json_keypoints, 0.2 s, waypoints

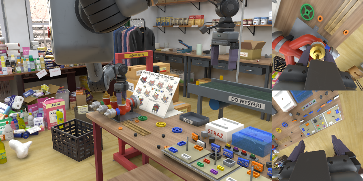R 529 -78 453, 0 0 -100, 0 -100 0, 94. L 317 618 131, 0 0 -100, -73 -68 0, 49. Base. Camera -109 -877 606, 32 91 -25, 94 -34 -2
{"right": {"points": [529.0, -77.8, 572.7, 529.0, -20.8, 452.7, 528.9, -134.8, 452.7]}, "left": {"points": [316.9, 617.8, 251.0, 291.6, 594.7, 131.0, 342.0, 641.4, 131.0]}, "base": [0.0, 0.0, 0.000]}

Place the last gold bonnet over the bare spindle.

{"right": {"points": [528.6, -78.2, 572.4, 528.5, -21.2, 452.4, 528.5, -135.2, 452.5]}, "left": {"points": [316.6, 617.7, 248.7, 287.6, 622.0, 128.7, 345.9, 613.8, 128.8]}, "base": [0.0, 0.1, 0.000]}
